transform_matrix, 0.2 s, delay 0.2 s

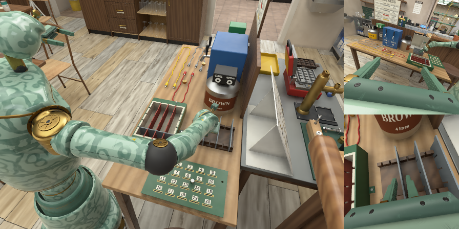R 628 -400 62, 50 29 -82, 50 -87 0, 24. L 377 362 331, 66 -72 -21, -74 -67 -1, 110. Base. Camera 73 -750 769, 50 52 -69, 73 -69 0
right matrix: 0.706 0.501 0.501 0.628 0.408 -0.866 0.290 -0.400 0.578 0.000 -0.816 0.062; gripper: 0.024
left matrix: 0.138 -0.738 0.660 0.377 -0.163 -0.675 -0.720 0.362 0.977 -0.008 -0.213 0.331; gripper: 0.110
base: 0.000 0.000 0.000

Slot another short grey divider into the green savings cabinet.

right matrix: 0.706 0.500 0.502 0.628 0.408 -0.866 0.289 -0.401 0.579 0.001 -0.815 0.056
left matrix: 0.137 -0.738 0.660 0.377 -0.163 -0.674 -0.720 0.362 0.977 -0.009 -0.213 0.331
